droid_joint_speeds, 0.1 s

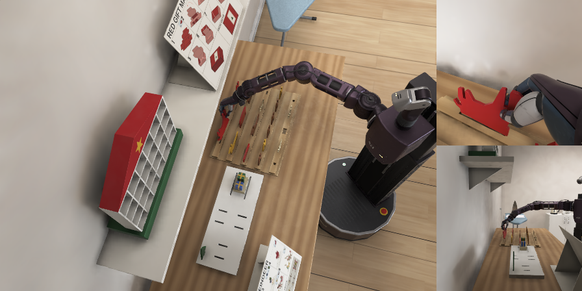R joints 93 74 -116 56 110 -26 35, 545 -578 116, 38 32 -87, 64 -77 0, 2, tips 12 33 104, 17 48 105, 4 46 105, -10 58 103, -23 59 92. Torso joints 655. Base. Camera 953 283 1794, -16 -40 -90, -85 52 -8

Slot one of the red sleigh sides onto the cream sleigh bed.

[0.69, 0.16, -0.04, 0.55, -0.98, -0.50, 0.86, 1.00, 0.000, 0.000, 0.000, 0.000, 0.000, 0.000, 0.000, 0.000, 0.000, 0.000, 0.000, 0.000, 0.000, 0.000, 0.000, 0.000, 0.000, 0.000, 0.00]
